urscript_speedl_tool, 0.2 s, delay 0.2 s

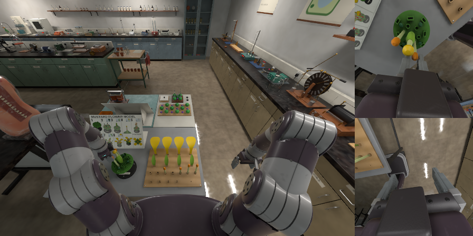R 374 674 292, 0 100 0, 100 0 0, 94. L -407 681 342, 0 100 0, 54 0 -84, 22. Base. Camera 903, 0 70 71, 100 0 0

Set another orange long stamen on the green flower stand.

speedl(in_tool([-0.002, 0.000, 0.000, 0.00, 0.00, 0.00]), a=5) # right
rq_move(0) # right
speedl(in_tool([0.104, 0.073, -0.171, 0.00, 0.00, 0.00]), a=5) # left
rq_move(197) # left
set_base([0.000, 0.000, 0.00])
